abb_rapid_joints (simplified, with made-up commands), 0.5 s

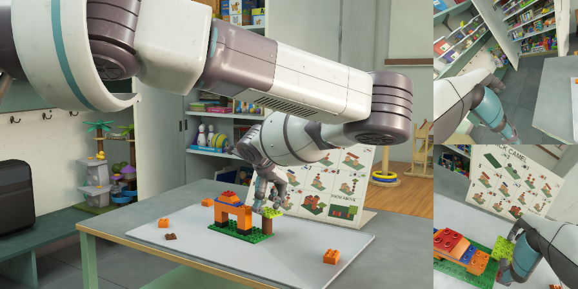R joints 77 59 -83 101 35 -65 91, 721 -356 81, 1 11 -99, 84 -54 -5, 32, tips 24 23 136, 25 95 138, 9 56 78. L joints 94 51 -59 118 54 -106 73, 683 236 465, 0 0 -100, -93 -37 0, 119, tips 22 14 152, 30 -130 154, 6 -130 154. Torso joints 520. Camera -559 -514 522, 96 23 -18, 24 -97 -1
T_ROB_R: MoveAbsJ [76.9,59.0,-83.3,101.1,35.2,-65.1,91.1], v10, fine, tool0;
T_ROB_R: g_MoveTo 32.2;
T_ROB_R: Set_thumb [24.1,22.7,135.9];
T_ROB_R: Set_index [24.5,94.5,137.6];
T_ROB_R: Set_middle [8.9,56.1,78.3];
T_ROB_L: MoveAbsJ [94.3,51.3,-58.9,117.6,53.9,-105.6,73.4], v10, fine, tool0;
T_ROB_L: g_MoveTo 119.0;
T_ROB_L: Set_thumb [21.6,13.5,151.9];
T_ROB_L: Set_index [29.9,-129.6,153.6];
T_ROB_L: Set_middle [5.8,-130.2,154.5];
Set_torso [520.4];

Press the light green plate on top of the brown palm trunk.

T_ROB_R: MoveAbsJ [77.7,57.3,-85.8,102.1,29.6,-69.5,93.5], v20, fine, tool0;
T_ROB_R: g_MoveTo 17.0;
T_ROB_R: Set_thumb [23.6,32.3,134.3];
T_ROB_R: Set_index [25.0,84.7,135.4];
T_ROB_R: Set_middle [9.0,56.2,78.3];
T_ROB_L: MoveAbsJ [94.4,51.2,-58.9,117.6,53.9,-105.7,73.4], v10, fine, tool0;
